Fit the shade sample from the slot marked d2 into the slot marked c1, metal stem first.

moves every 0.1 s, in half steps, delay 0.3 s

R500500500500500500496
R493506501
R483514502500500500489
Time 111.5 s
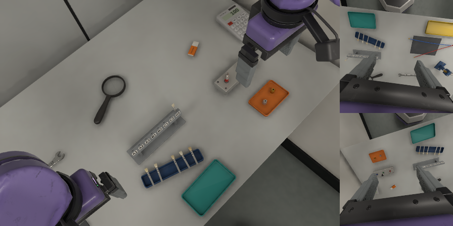C565 R529606318500600500422500438094e601586294 L452617255500600500422500438094e451547172

R463532507500498500500
R443552511500496500488
R426568516500496500500
R416576517500496500489
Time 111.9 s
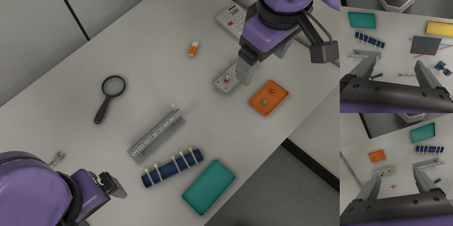C565 R527608318500600500422500438080e600586294 L452617255500600500422500438094e451547172

R413578520501496501500
R411578518501494501488
R411578518501494501500
R413580517501496501489
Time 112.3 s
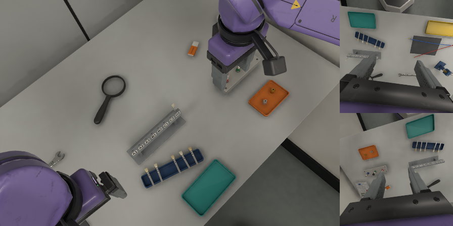C565 R513620321500600499424500436057e590591297 L452617255500600500422500438094e451547172

R416584517501496501500
R418586517501496501497
R426588516501496501500
R434590514501496501500
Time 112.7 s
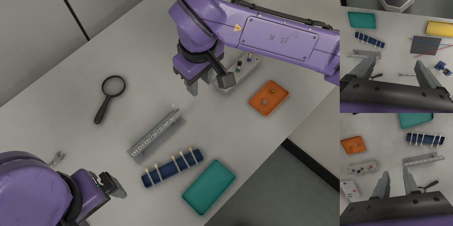C565 R497635324500600499426500433034e576597299 L452617255500600500422500438094e451547172

R450580510
R468560507
R483534505
R494514503
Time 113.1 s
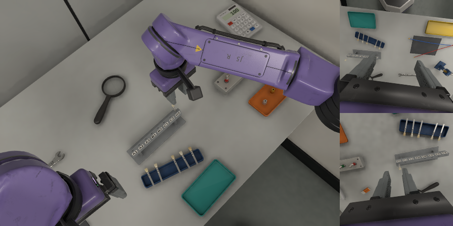C565 R484651327501600499427500431031e562604297 L452617255500600500422500438094e451547172

hold
hold
hold
R500514500
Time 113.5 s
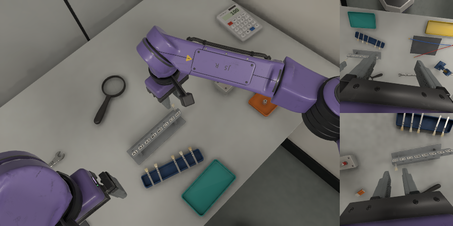C565 R480657328500600500427500431031e557608296 L452617255500600500422500438094e451547172

R500528500
R500542500
R501546501
R501542501
R501532501
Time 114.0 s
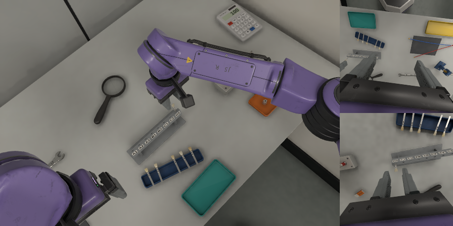C565 R480660328500600500428500431031e558610296 L452617255500600500422500438094e451547172

R500518500
R500508500
R500502500
hold
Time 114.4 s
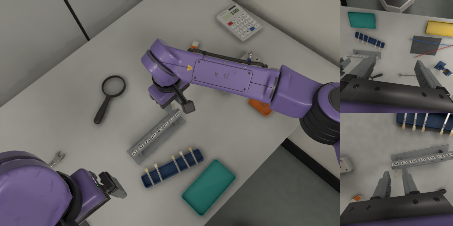C565 R481667328500600500428500431031e558614295 L452617255500600500422500438094e451547172

R500500500500500500476
hold
hold
hold
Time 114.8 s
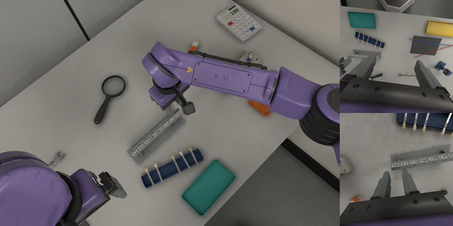C565 R481669328500600500428500431031e558614295 L452617255500600500422500438094e451547172

hold
R500500497500500500497
hold
hold
R500500500
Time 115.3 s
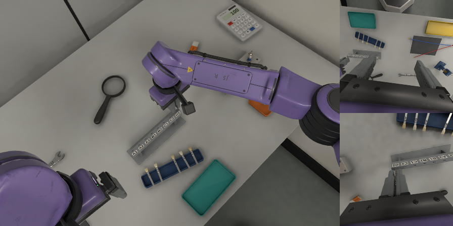C565 R481669328500600500428500431008e558614295 L452617255500600500422500438094e451547172

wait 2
R499496501
R499490501
R497482503
R496476504
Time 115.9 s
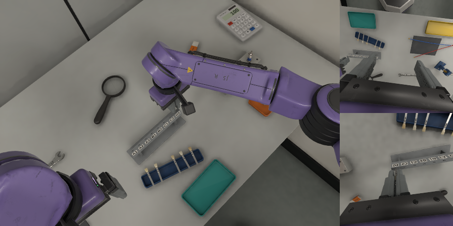C565 R481669328500600500428500431007e558614295 L452617255500600500422500438094e451547172

R494474505
R494474503
R492478500
R486484494
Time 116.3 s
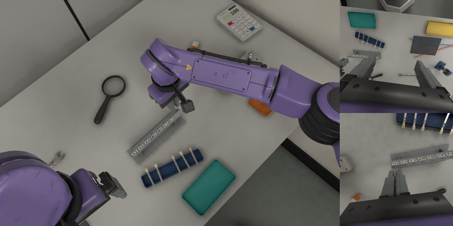C565 R480666329500600500427500431007e557613295 L452617255500600500422500438094e451547172

R478492482
R470496473
R466498468
R466500468
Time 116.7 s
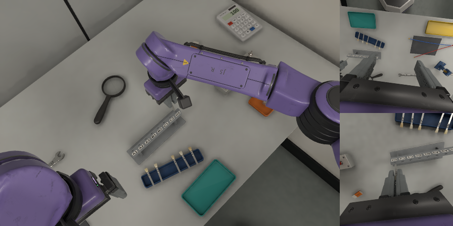C565 R478662329500600500427500431007e555610295 L452617255500600500422500438094e451547172

R474504475e478514490
R484506482e488522492
R495506491e497516497
hold
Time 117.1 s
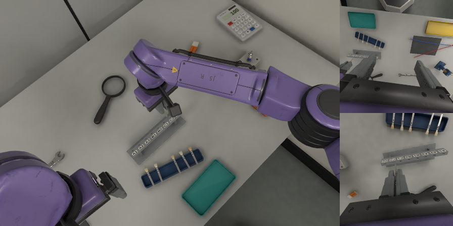C565 R473661323500600500428500431007e551610293 L452617255500600500422500438094e451547172

hold
hold
R500500500
R500504500
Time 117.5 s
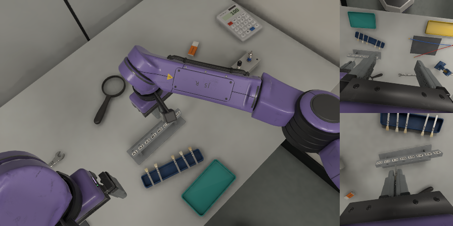C565 R471662321500600500428500431007e549613292 L452617255500600500422500438094e451547172

R501508499
R502510496
R503508497
R501508499e504514499
R501510499e501516499
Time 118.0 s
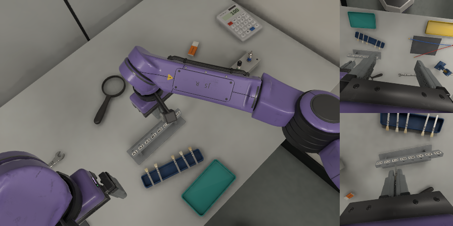C565 R471663321500600500428500431007e549613292 L452617255500600500422500438094e451547172

R503514497e501520499
R503512497
R503512497
R503512497
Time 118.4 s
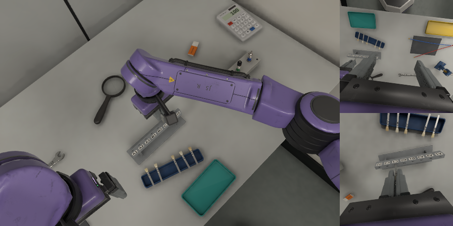C565 R471665321500600500428500431007e550615292 L452617255500600500422500438094e451547172

R503512497
R501510499
R501508499e501512499
hold
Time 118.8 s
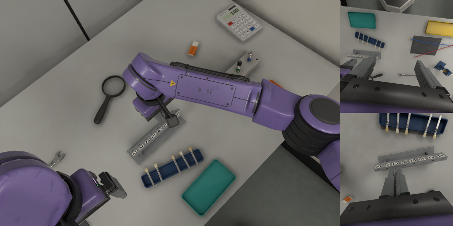C565 R472667320500600500428500431007e550618292 L452617255500600500422500438094e451547172

hold
hold
R499502499500500500523
hold
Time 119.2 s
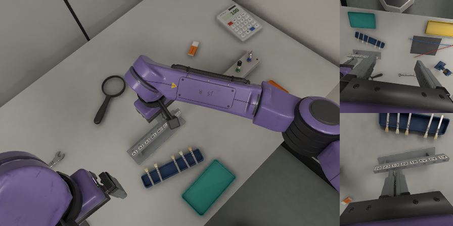C565 R472669320500600500428500431007e551619292 L452617255500600500422500438094e451547172

hold
hold
R500496500500500500506
R500486500
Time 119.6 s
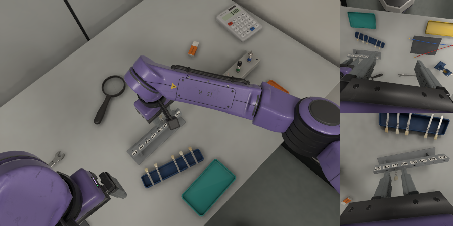C565 R472669320500600500428500431030e551620292 L452617255500600500422500438094e451547172

R501472499500500500519
R503448497
R506426495500500500518
R512412489
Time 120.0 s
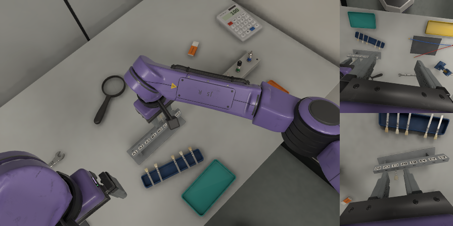C565 R472668320500600500428500431036e551619292 L452617255500600500422500438094e451547172

R516414482500500500507
R516434482
R513456488
R507480493
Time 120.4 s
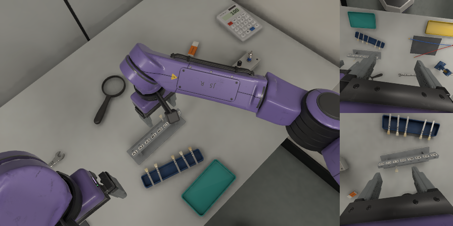C565 R473656319500600500428500431073e552613293 L452617255500600500422500438094e451547172

R503492497
hold
hold
hold
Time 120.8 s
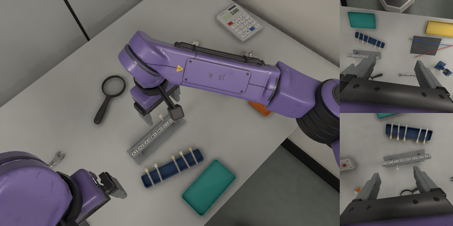C565 R475646316500600500428500431080e555608295 L452617255500600500422500438094e451547172

hold
hold
hold
hold
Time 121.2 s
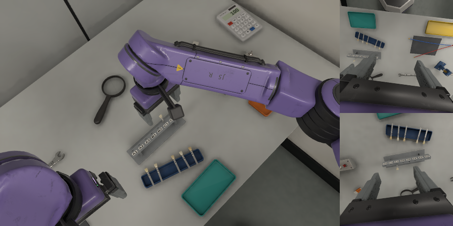C565 R475646316500600500428500431080e555608295 L452617255500600500422500438094e451547172

hold
hold
hold
hold
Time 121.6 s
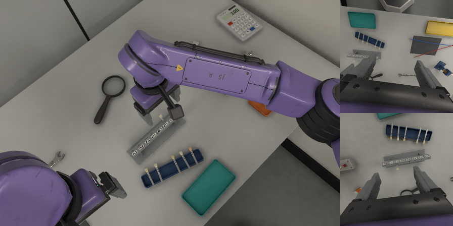C565 R475646316500600500428500431080e555608295 L452617255500600500422500438094e451547172

done
